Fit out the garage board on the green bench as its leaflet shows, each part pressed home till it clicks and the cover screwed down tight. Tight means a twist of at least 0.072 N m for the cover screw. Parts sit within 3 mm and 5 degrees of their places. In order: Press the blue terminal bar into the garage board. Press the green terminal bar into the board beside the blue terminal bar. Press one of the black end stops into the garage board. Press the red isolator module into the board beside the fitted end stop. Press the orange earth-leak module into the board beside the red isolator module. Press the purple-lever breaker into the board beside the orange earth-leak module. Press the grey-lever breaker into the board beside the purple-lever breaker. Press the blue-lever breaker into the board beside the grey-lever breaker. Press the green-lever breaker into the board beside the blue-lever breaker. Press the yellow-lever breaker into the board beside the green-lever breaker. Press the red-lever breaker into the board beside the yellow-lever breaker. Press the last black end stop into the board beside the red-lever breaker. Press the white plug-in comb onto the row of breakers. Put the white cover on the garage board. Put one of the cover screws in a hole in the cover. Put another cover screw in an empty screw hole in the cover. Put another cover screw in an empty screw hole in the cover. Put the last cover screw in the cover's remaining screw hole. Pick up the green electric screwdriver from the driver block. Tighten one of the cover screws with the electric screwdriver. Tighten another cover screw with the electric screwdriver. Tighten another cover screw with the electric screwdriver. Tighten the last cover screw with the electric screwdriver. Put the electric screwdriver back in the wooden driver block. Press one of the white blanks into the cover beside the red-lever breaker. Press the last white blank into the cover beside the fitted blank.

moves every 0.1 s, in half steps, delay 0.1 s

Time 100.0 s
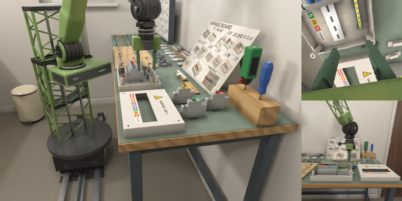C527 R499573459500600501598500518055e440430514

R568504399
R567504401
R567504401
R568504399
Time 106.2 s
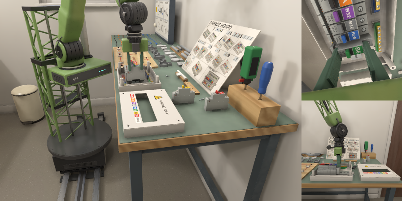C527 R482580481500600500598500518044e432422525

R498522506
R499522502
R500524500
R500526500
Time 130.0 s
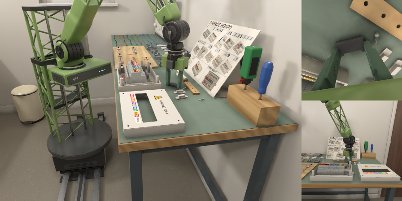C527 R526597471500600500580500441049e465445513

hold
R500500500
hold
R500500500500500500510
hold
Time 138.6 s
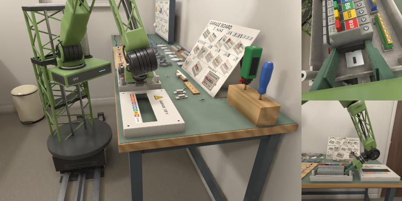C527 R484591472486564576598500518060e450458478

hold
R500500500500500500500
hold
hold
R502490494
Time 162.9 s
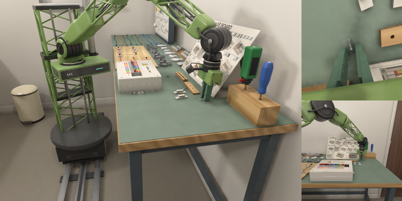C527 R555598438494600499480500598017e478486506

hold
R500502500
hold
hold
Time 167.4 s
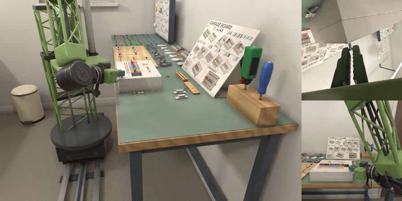C527 R472573462556522580418500557008e413466475

hold
hold
hold
R499498502498500499500
hold
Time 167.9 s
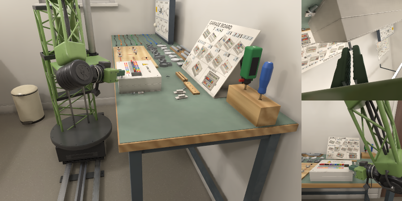C527 R472573462556523580418500557008e412466476

R499500502
R500506500
R500508500
R500508500
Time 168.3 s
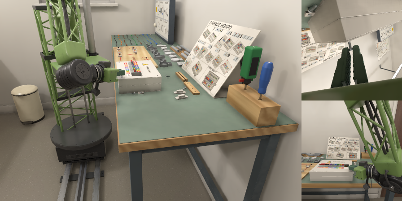C527 R472573462556523580418501557008e412466476

hold
R502506501500498500500
hold
hold
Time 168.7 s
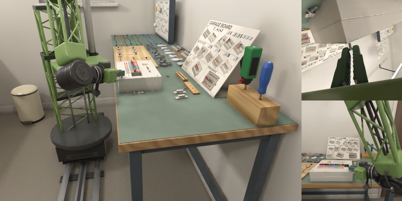C527 R472573462555522580417501556008e413466475

R502500501
R500496500
R500494500
hold
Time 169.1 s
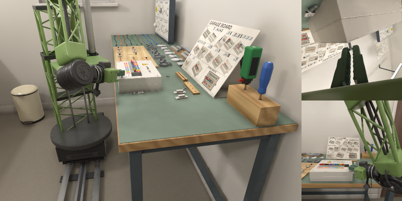C527 R472573462555523580417501556008e413466476

hold
hold
R500500500500502500500
hold
R498504499
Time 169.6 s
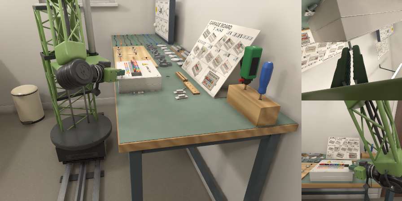C527 R472572462556523580418501557008e412466476

R501508498
R501508498
R500506500
hold
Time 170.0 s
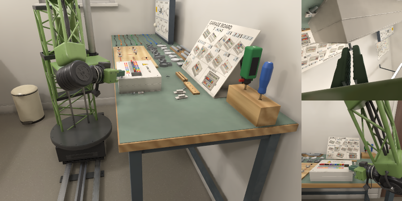C527 R472573462556522580418501557008e412466475

hold
R500502500
R500496500
hold
R500496500
hold
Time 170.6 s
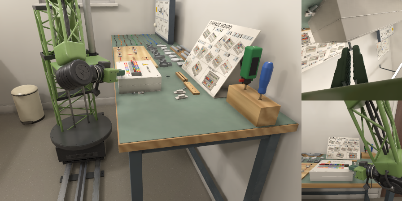C527 R472573462556523580418501557008e412466476

hold
R500500500501500498500
hold
R499504502
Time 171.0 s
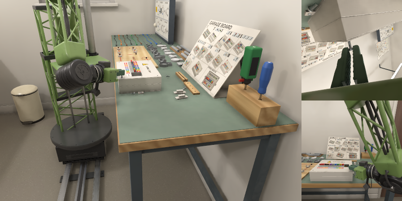C527 R472573462556522580418502557008e412466476

R499506502
R500508500
R500506500
hold
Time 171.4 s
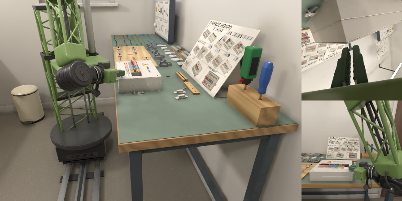C527 R472573462556521580418502557008e412466475

hold
R502500501
R502496501
R500494500
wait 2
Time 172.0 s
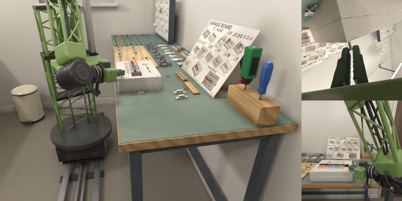C527 R472572462556522580418502557008e412466476

hold
R500502500
R500504500
R498506499
R498506499
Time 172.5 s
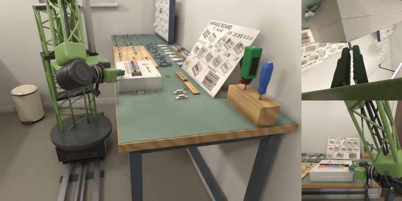C527 R472573462556522580418502557008e412466475

hold
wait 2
R500502500
R500504500
R500506500
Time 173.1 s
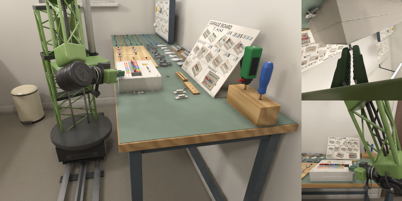C527 R472574462556522580418502557008e412467475

R500506500
hold
hold
hold
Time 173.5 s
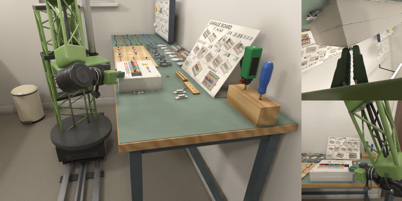C527 R472575462556522580418502557008e413467475

R500502500
R500504500501500498510
R500504500501500498509
R502502501500500500500
hold
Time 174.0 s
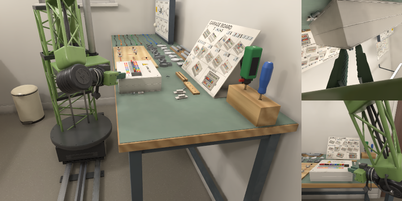C527 R472575462556521580418502557017e413468474

R500500500
hold
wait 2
R500486500
R504472499
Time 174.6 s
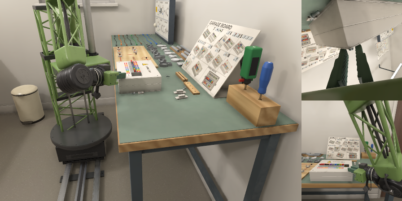C527 R472574462556522580418502557017e413467475

R527466503494500504500
R551474505488500511500
R571486510478500520500
R582504508468502529497
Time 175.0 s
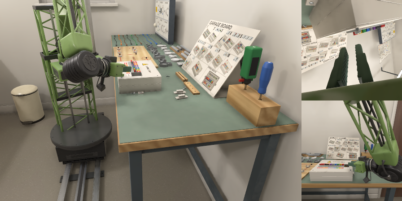C527 R482569463554533578418500557017e417460483

R588514508461504533500
R587520505458504536500
R583520504458504536500
R584520502456504535500
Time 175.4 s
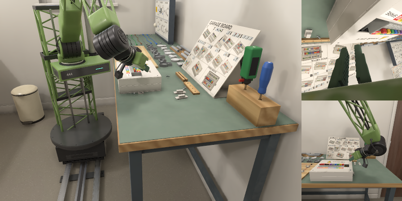C527 R501573464542567561419496559014e429452498

R580524501456506535500
R581526499454506535500
R579526498454506535500
R579528498456506533500
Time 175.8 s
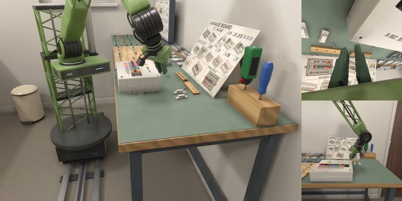C527 R519578464522592533423496564014e444450512

R573534498457506531500
R566538498460506528500
R555544500469504521500
R540550499480504514500
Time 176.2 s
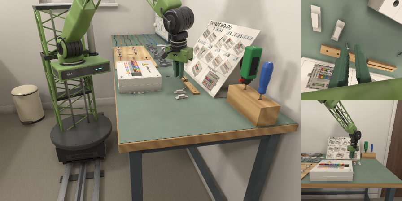C527 R534586464504600506426499567014e460455521

R522542499488502509500
R509530499
R503514499
R500506500
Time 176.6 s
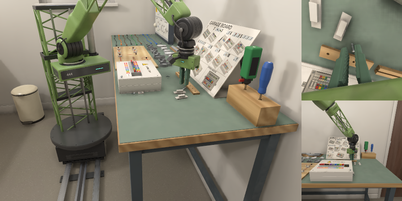C527 R537592464500600500427500568014e465459521

hold
hold
R498514499498502499500
R498528499
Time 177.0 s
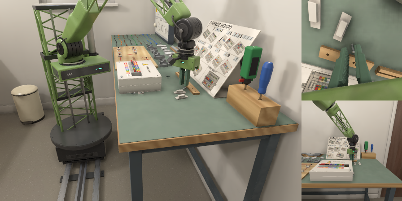C527 R537594464500600500427500568014e465459521

R498532499
R498524499
R499512502
R499504502
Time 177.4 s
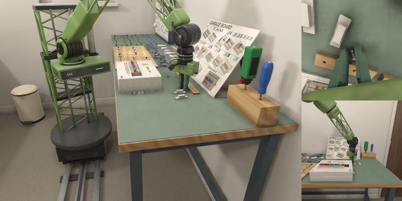C527 R536599464500600500427500568014e467462520

R500504500500500500486
hold
hold
hold
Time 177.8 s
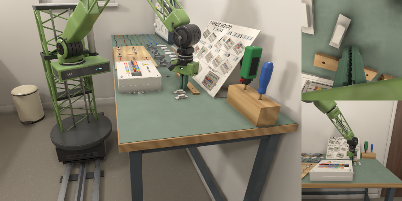C527 R536599464500600500427500568003e467462519

hold
hold
hold
hold
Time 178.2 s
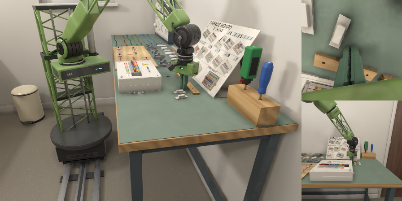C527 R536599464500600500427500568002e467462519

R499484502
R493470502
R475470506
R457484508
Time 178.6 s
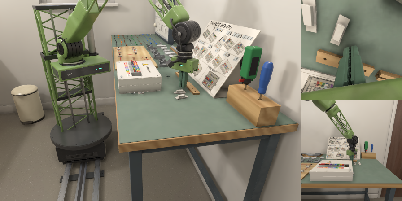C527 R534595465500600499427501568002e464458521

R459504507
R471522505502498501500
R486530504
R496522501
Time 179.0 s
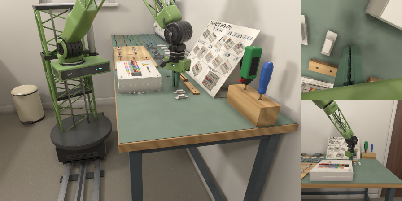C527 R527597466500600500426500568002e461456521

R500510500
hold
hold
R502500501500500500510
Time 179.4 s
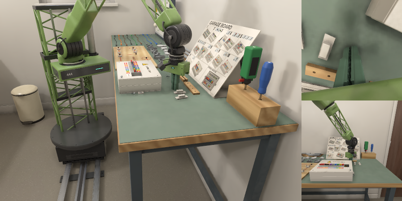C527 R527599466500600500426500568002e462457520

R500500500500500500508
R500500500
hold
hold
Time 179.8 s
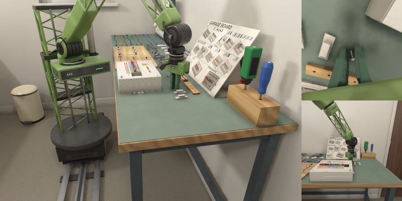C527 R527599466500600500426500568014e462457520

hold
hold
hold
hold
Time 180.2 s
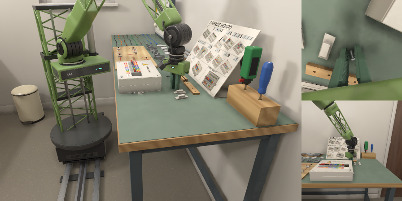C527 R527599466500600500427500568014e462457520

R502492501
R502482501500502500500
R500478500500508500500
R500484500500518500500
R500492500500536500500
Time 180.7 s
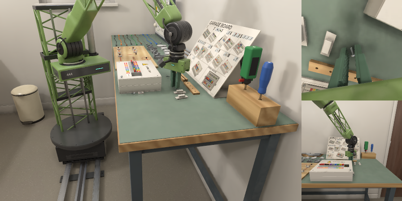C527 R527595466500600500430500571014e461455521

R500494500500552500503
R500494500500558500500
R502496501500560500500
R502496501500562500500
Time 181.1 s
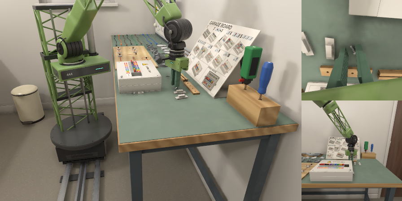C527 R527594466500600500457500590017e460455522

R502496501500562500500
R501496503500562500500
R503498503500562500500
R503500503500562500500
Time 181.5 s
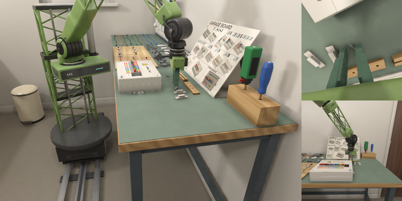C527 R528593466500600500509500600017e460454522

R503500503500562500500
R503500503500562500500
R503502503500562500500
R503502503500562500500
